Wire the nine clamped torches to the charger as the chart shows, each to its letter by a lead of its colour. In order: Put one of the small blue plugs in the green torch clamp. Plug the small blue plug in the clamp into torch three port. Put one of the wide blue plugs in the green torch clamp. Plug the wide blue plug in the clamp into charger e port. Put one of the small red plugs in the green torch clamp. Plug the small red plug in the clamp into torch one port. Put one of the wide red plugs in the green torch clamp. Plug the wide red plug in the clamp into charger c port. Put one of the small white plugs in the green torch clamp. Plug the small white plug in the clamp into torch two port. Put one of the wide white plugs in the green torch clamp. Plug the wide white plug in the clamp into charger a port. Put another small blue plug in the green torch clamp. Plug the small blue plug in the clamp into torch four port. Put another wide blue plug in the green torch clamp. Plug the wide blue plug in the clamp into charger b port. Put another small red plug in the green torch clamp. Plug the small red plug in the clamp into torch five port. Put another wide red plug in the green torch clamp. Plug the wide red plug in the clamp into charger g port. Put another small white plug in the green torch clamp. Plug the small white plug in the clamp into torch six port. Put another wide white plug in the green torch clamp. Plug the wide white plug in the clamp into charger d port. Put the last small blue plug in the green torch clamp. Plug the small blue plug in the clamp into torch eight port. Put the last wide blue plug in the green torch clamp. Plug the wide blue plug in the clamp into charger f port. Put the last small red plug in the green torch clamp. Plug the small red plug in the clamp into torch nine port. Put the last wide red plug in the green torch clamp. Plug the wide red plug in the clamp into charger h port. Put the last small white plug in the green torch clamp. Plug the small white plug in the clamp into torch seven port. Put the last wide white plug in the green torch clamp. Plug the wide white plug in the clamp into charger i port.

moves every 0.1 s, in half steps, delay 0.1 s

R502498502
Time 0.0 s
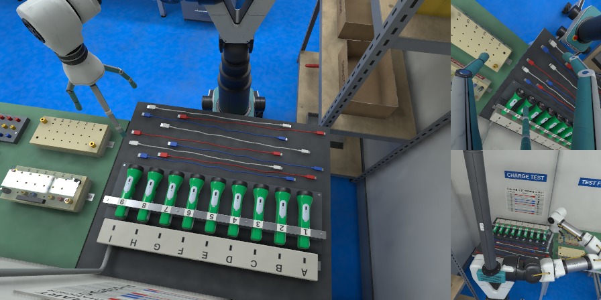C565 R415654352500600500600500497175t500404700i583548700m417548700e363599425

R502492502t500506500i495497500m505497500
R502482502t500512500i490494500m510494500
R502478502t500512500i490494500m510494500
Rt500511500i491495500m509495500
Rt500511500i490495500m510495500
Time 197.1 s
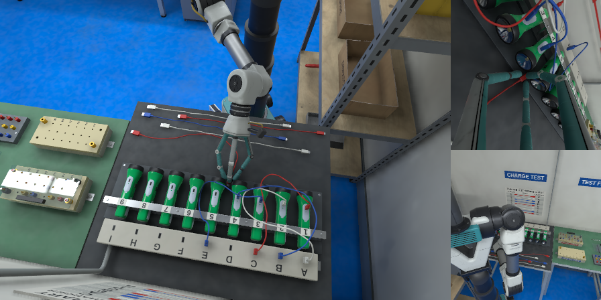C565 R500690311487568428409463483014t500483698i506503698m486509699e482635449

R503490514490500503500t500494502i509505501m498501500
R504496522480498503500t500498501i508505501
R504504530472496506500t500502500i505503501m501500500
R506506532468494506500t500505500
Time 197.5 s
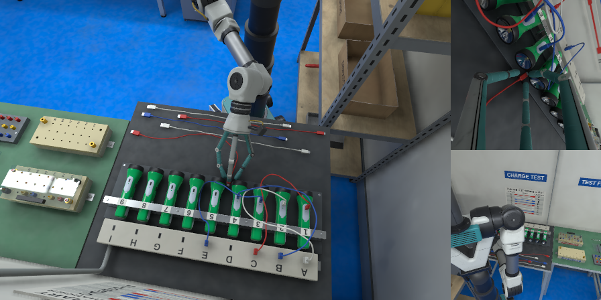C565 R500689313486565425409462484025t500477700i513507699m484510700e483634452

R508508525
R507506516486496501500t500502500
hold
hold
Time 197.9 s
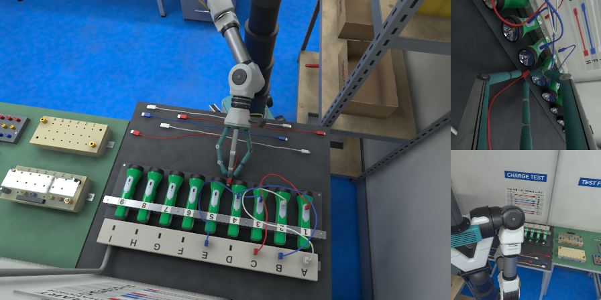C565 R501690316486554417410458487023t500482700i515508699m484509699e486631460

hold
R500498502
hold
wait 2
R500498500
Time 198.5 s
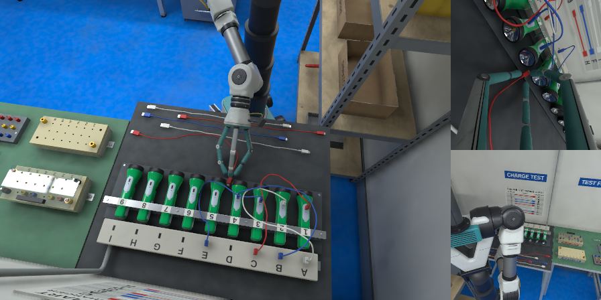C565 R501690316487553416410458487023t500482700i515508699m484509699e485631460

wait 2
R506506500500512502500t500501500i499500501m501499500e509506487
R512512499500522502500t500505499i496498499m505497499e518510477
R514518497500522500500t500502500i499499500m502499500e518512475
R510518495t500503499i496498499m504498499
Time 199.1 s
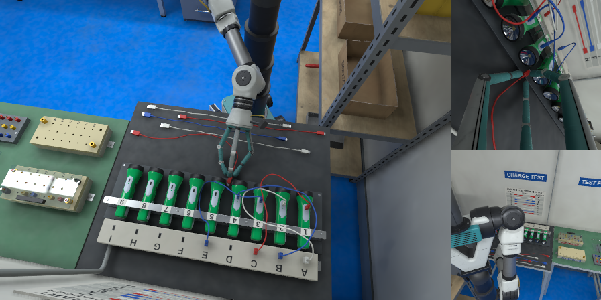C565 R501691316481553417410458493017t500485699i513507699m487508699e486631459

R504514498t500499501i501500501m499500501
Rt500499500
hold
Rt500501501i497499500m501498500
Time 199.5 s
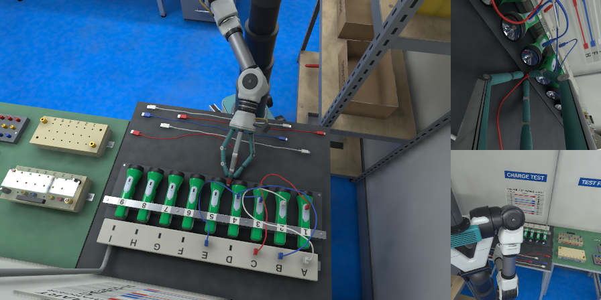C565 R501693316478553418409458497015t500487699i513507700m489507699e488633457

Rt500503501i495498500m503497500
hold
Rt500505500i495497500m504497500
Rt500505500i500499500m504498500
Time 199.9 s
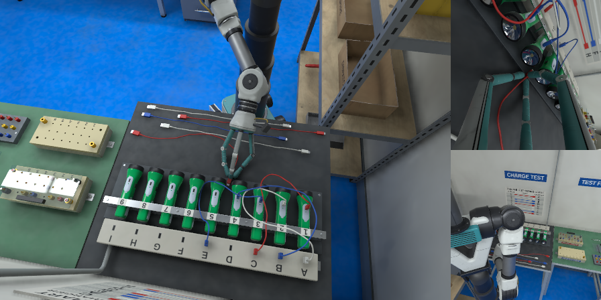C565 R501693316478553418409458497007t500491699i510506700m492505699e488633457

Rt500505500m504498500
Rt500501500i497499499m500499500
Rt500505498i490495497m506496498
Rt500509496i485492494m511493495
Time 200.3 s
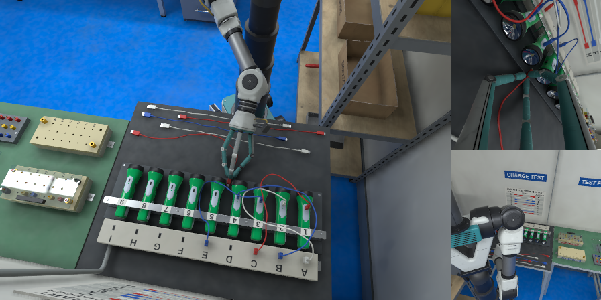C565 R501693316478553418409458497005t500493700i510506700m494504700e488633457

Rt500511496i483490494m514491494
R502498502t500511496
R503494508i484491494m513492494
R503488514
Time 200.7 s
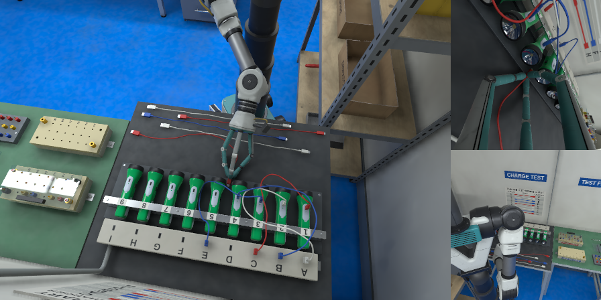C565 R501693316478553418409458497003t500494699i509505700m495504699e488633456

R505482518e491492517
R506476522t500507497i489494495m509494496e481492515
R506474526t500508497i489494496e469494514
R504472526t500507497i491495496e471494516
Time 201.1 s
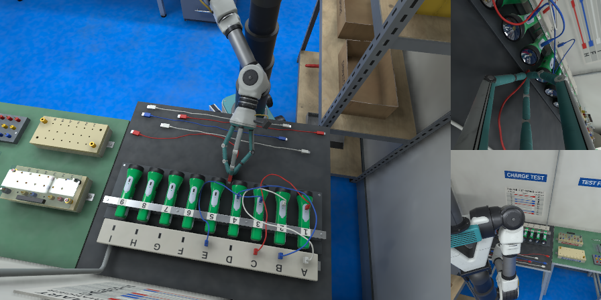C565 R502690318478553418409458497000t500494699i507504699m495504699e487632459

R503476520
R503484512
Rt500507498
hold
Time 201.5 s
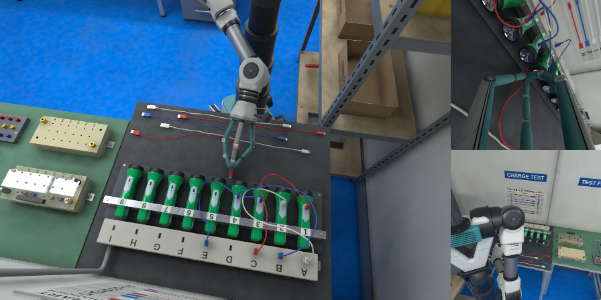C565 R502687321478553418409458497000t500494699i506503699m495504699e484631461

hold
hold
R504474530506490506500
R504448554513480511500
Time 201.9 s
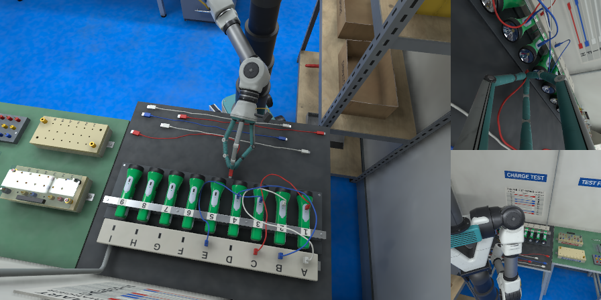C565 R502687321478553418409458497001t500494699i507503699m495504700e484631461

R503426566519472517500e448468550
R498420556523466518500e430476531
R494422533528464520500e420490498
R489426513530462520500e414504470
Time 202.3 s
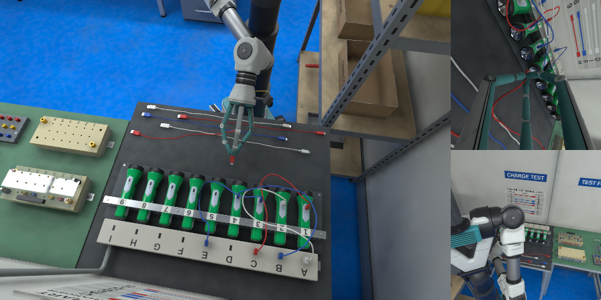C565 R502677330485560421415452479001t500494699i507503699m495504700e477627468

R488432497530460522500e413516440
R485440483530460522500t500508497i489494496m510493495e413524414
R484450471530458522500t500509497i488494496m512492495
R481456459532458522500t500510496i487493495m513492494
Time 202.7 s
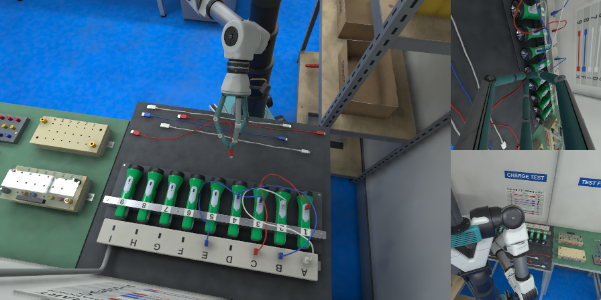C565 R500668330494570429427448455001t500494699i507503699m494504700e464628461

R478458453532458522500t500509497i489494496m511493495
R478460449532460522500t500508497i490495496m510494495
R478460449530460522500t500507498i491495497m509494496
R478464447530460522500t500508497i490495496m510493495
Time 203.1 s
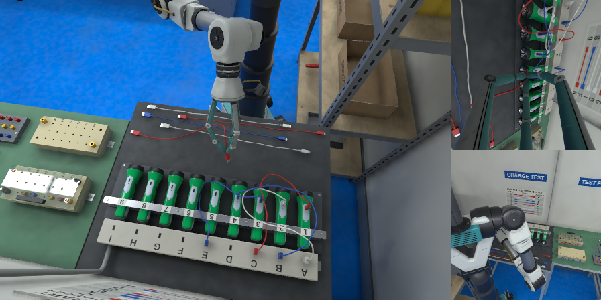C565 R497662324500581441446450432001t500494699i507503699m494504700e453632441

R480470447528458522500t500507497i491495496m509494496
R480478447526458522500t500508497i489494496m511493495
R482490447524456522500i491495497m509494496
R482498447522456522500t500507498
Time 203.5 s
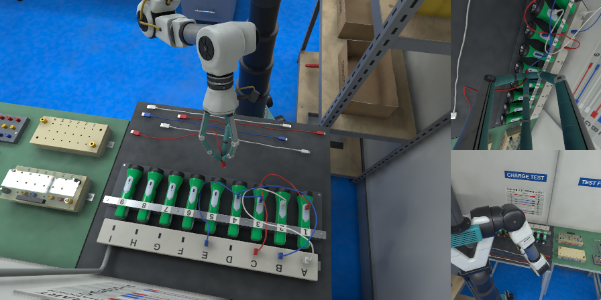C565 R494659316501588453469456416001t500494699i507503699m494504700e446632419

R482506449520454523500
R482510449518454523500
R484512449518454523500
R486514449518456521500
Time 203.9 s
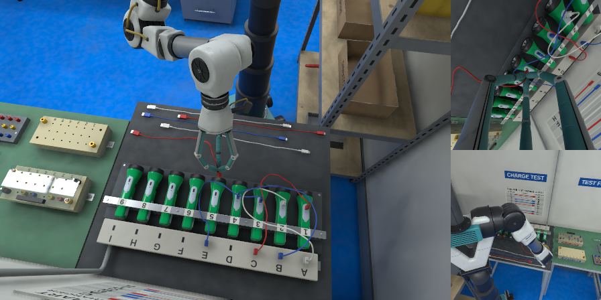C565 R491661307500594465499465406001t500494699i507503699m494504700e438627399

R490518453522458520500
R493520454524462522500
R497524460530466522500
R501528466534470524500e523468400
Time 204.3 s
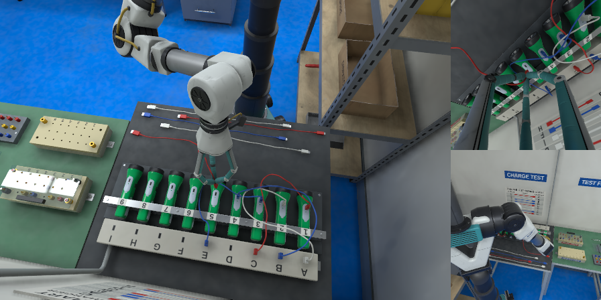C565 R489664301496597474521476405001t500494699i507503699m494504700e437623389

R508530469538476525500e524458392
R508530473538480525500e524448390
R507520481529486518500e516454417
Re506470451
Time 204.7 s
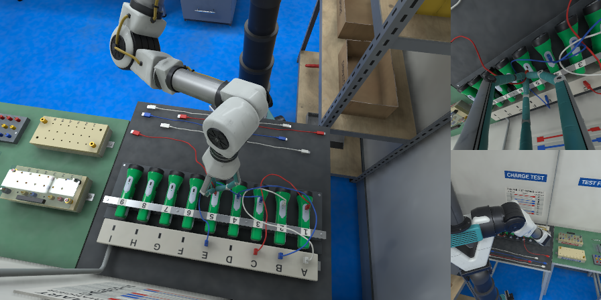C565 R489670297486599493535498406001t500494699i507503699m494504700e441617373

hold
hold
hold
hold
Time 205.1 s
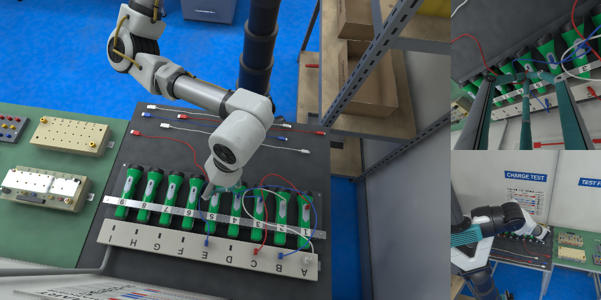C565 R489671297483599498537504407001t500494699i507503699m494504700e442614367

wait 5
R502506506502500500500e496496496
R505512508504502500500e496492494
R505512508e495492492
hold
hold
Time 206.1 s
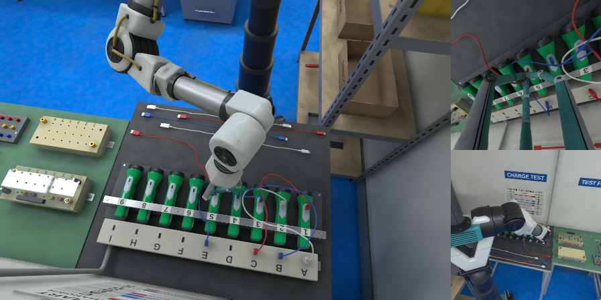C565 R489672297483599499537506407001t500494699i507503699m494504700e442613366

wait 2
R502498502
R502500500e489488493
R500504500e485482489
R500508500e483480489
